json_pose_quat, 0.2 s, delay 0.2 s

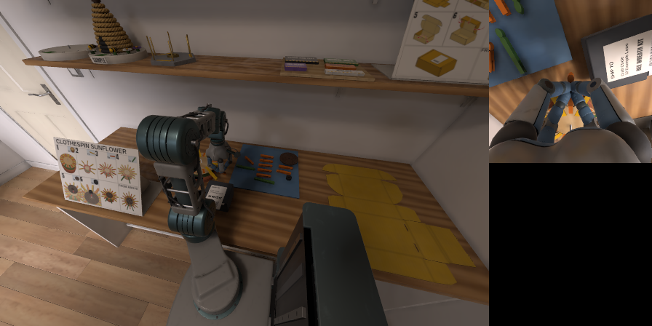R 182 -429 111, 2 -1 -100, 90 44 2, 5, tips 0 -10 158, 11 0 158, 0 14 159, -13 0 159. Base. Head -78 44. Camera -43 82 676, 15 -70 -69, -98 -21 0
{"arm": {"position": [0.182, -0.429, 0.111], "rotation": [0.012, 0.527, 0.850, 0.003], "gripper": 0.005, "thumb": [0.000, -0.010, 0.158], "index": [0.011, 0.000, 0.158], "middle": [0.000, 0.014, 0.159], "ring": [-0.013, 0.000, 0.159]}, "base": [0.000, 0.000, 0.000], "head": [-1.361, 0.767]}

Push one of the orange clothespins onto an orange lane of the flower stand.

{"arm": {"position": [0.205, -0.438, 0.111], "rotation": [0.013, 0.527, 0.850, 0.003], "gripper": 0.000, "thumb": [0.000, -0.004, 0.155], "index": [0.005, 0.000, 0.155], "middle": [0.000, 0.006, 0.154], "ring": [-0.005, 0.000, 0.155]}, "head": [-1.360, 0.767]}
